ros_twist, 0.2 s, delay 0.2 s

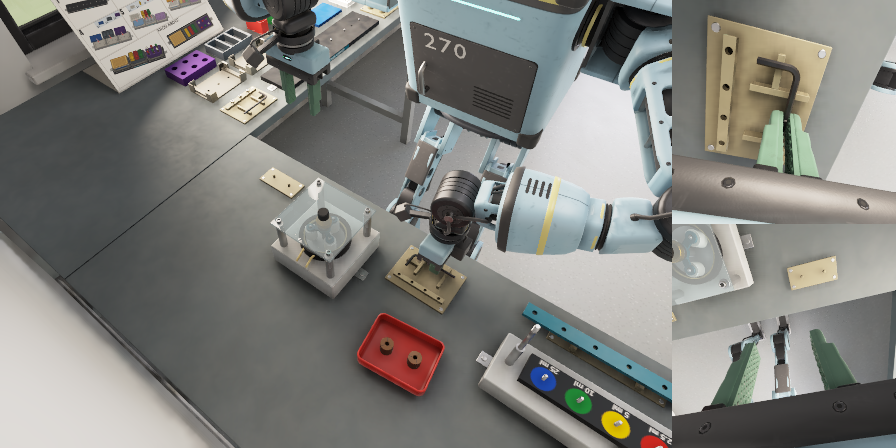R 370 -208 252, 0 0 -100, -2 -100 0, 51. L 400 138 23, 0 0 -100, -100 2 0, 5. Base. Camera 872 272 781, -46 -38 -80, -60 80 -3

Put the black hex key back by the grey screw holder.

right_twist: {linear: {x: 0.000, y: 0.000, z: 0.000}, angular: {x: 0.00, y: 0.00, z: 0.00}}
right_gripper: {position: 0.051}
left_twist: {linear: {x: 0.000, y: 0.000, z: 0.000}, angular: {x: 0.00, y: 0.00, z: 0.00}}
left_gripper: {position: 0.016}
cmd_vel: {linear: {x: 0.000, y: 0.000}, angular: {z: 0.00}}
